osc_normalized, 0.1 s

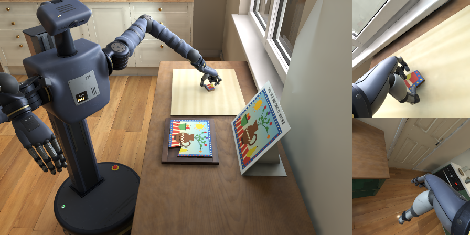R 420 -321 313, 0 0 -100, 100 0 0, 96, tips 15 -12 123, 21 106 124, 4 106 125, -13 107 122, -28 104 102. L 301 680 24, 0 0 -100, -62 -78 0, 30, tips 16 -16 107, 16 -77 108, 6 -44 74, -10 -40 66, -21 -39 59. Base. Camera 1071 -532 891, -51 60 -61, 77 64 -1

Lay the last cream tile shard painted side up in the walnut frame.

[0.000, 0.000, 0.000, 0.000, 0.000, 0.000, -1.00, 0.000, 0.000, 0.000, 0.000, 0.000, 0.000, 0.000, 0.000, 0.000, 0.000, 0.000, 0.000, 0.000, 0.000, 0.000, 0.001, 0.000, -0.016, 0.000, 0.000, 0.000, 0.38, 0.000, 0.000, 0.000, 0.000, 0.000, 0.000, 0.000, 0.000, 0.000, 0.000, 0.000, 0.000, 0.000, 0.000, 0.000, 0.000, 0.000, 0.000]
